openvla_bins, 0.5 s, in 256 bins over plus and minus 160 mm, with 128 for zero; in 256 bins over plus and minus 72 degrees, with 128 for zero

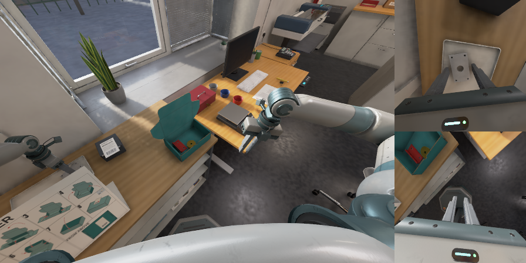R 209 80 608, -18 65 74, 98 17 9, 22. L -698 210 756, 0 61 79, 89 36 -28, 71. Base. Head -9 52. Camera 755, 0 -61 -79

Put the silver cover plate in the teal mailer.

128 128 128 128 128 128 43 128 130 130 128 128 128 142 128 128 128 128 128
